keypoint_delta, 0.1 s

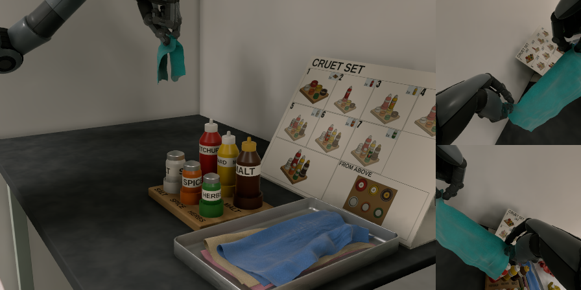R -112 86 1086, 20 98 1, 97 -20 11, 0, tips 16 50 121, 25 65 124, 6 45 63, -14 43 57. L -121 85 1279, 20 98 2, -98 20 2, 0, tips 16 -46 121, 25 -58 123, 6 -45 63, -14 -43 56. Base. Camera 390, 0 28 96, 100 -1 0

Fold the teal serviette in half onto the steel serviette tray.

R500500500t503510496i499488496m500500500r500499500 L500500500495501499504499499t502487495i499514494m500500500r500500500 B500500500
